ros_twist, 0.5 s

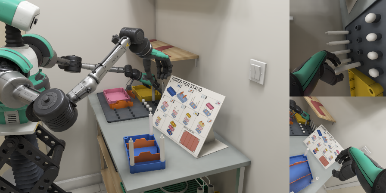R 553 -176 398, 12 10 -99, 75 64 16, 29, tips 15 25 124, 21 69 125, 4 69 125, -12 70 122, -28 72 109. L 654 551 118, 37 66 -66, -87 50 1, 32, tips 15 -24 124, 24 -70 125, 7 -71 126, -10 -40 66, -21 -39 60. Base. Camera 380 -1168 694, 12 93 -34, 99 -14 -4

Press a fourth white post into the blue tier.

right_twist: {linear: {x: 0.000, y: 0.000, z: 0.000}, angular: {x: 0.00, y: 0.00, z: 0.00}}
right_gripper: {position: 0.030}
right_thumb: {thumb_x: 0.000, thumb_y: 0.000, thumb_z: 0.000}
right_index: {index_x: 0.000, index_y: 0.000, index_z: 0.000}
right_middle: {middle_x: 0.000, middle_y: 0.000, middle_z: 0.000}
right_ring: {ring_x: 0.000, ring_y: 0.000, ring_z: 0.000}
right_little: {little_x: 0.000, little_y: 0.000, little_z: 0.000}
left_twist: {linear: {x: 0.000, y: 0.002, z: -0.002}, angular: {x: 0.00, y: 0.00, z: 0.00}}
left_gripper: {position: 0.022}
left_thumb: {thumb_x: 0.000, thumb_y: -0.010, thumb_z: 0.002}
left_index: {index_x: 0.000, index_y: 0.008, index_z: 0.000}
left_middle: {middle_x: 0.000, middle_y: 0.011, middle_z: 0.001}
left_ring: {ring_x: 0.000, ring_y: 0.000, ring_z: 0.000}
left_little: {little_x: 0.000, little_y: 0.000, little_z: 0.000}
cmd_vel: {linear: {x: 0.000, y: 0.000}, angular: {z: 0.000}}
